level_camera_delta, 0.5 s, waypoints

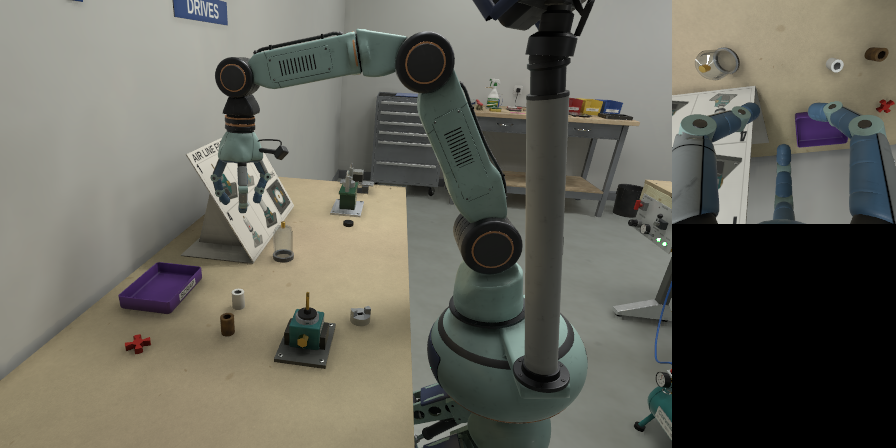R -190 306 848, -2 100 -1, -71 -2 -71, 59, tips 0 -38 147, 32 19 146, -32 18 147. Base. Camera 497, 2 38 92, 100 -4 0

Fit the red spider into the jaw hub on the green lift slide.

R411553332498505502499t500500500i500500500m500500500 B500500500
